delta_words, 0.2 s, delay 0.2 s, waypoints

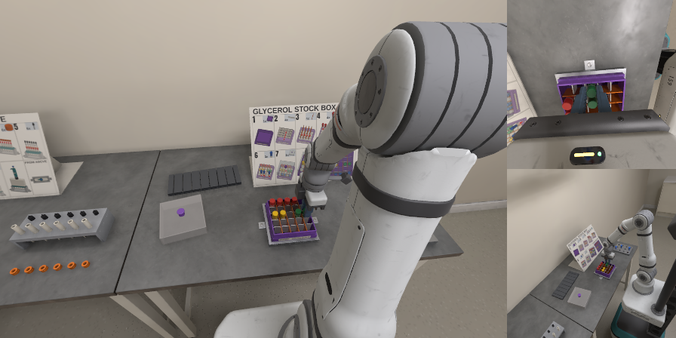R 168 573 421, 0 100 0, 11 0 -99, 18. Base. Camera 1439, 0 68 73, 100 0 0

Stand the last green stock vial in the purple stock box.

R down 1 tipaway 0 open 11
